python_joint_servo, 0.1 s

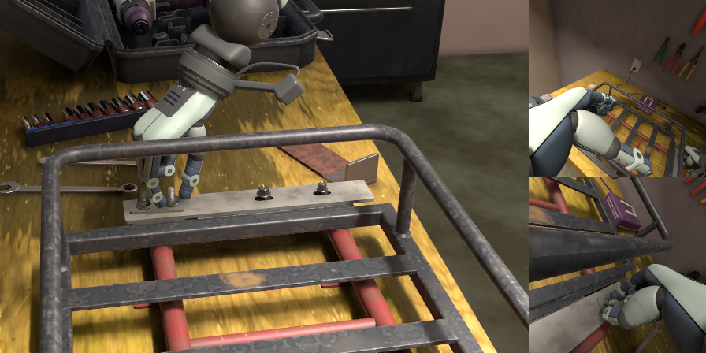R joints 122 -13 -23 75 -23 -9 17, 670 -196 987, 0 0 -100, 100 3 0, 7, tips 13 25 105, 13 54 105, 6 37 59, -8 34 53. L joints 158 49 66 103 57 -15 31, 516 159 1352, 33 -78 -53, -86 -48 17, 81, tips 13 10 103, 18 -89 104, 3 -89 105, -11 -90 102. Torso joints 756. Camera 1046 505 1470, -50 -71 -50, -83 56 2
right.servo_j([2.133, -0.224, -0.398, 1.302, -0.398, -0.161, 0.304])
right.gripper.move(0.007)
right.move_thumb(0.013, 0.025, 0.105)
right.move_index(0.013, 0.054, 0.105)
right.move_middle(0.006, 0.037, 0.059)
right.move_ring(-0.008, 0.034, 0.053)
left.servo_j([2.752, 0.853, 1.152, 1.793, 0.995, -0.270, 0.533])
left.gripper.move(0.081)
left.move_thumb(0.013, 0.010, 0.103)
left.move_index(0.018, -0.089, 0.104)
left.move_middle(0.003, -0.089, 0.105)
left.move_ring(-0.011, -0.090, 0.102)
torso.move(0.756)

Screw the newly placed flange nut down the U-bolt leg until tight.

right.servo_j([2.133, -0.225, -0.398, 1.301, -0.397, -0.161, 0.304])
right.gripper.move(0.006)
right.move_thumb(0.003, 0.027, 0.105)
right.move_index(0.022, 0.052, 0.105)
right.move_ring(-0.008, 0.034, 0.052)
